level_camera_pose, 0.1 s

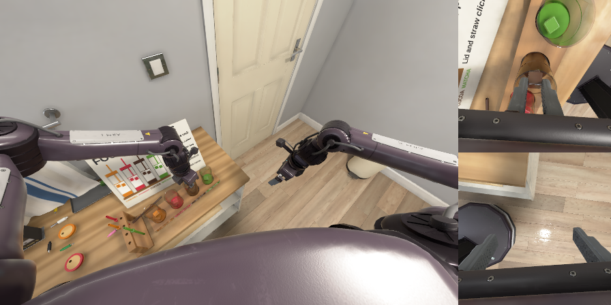R 211 580 303, -20 97 16, 64 0 77, 110. L -179 635 280, 0 100 -1, 83 0 -56, 19. Base. Camera 746, 0 82 58, 100 0 0
R553645326480597516564500577110 L455659320500600499583500444019 B500500500

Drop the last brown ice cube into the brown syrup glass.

L455660320500600500583500445034
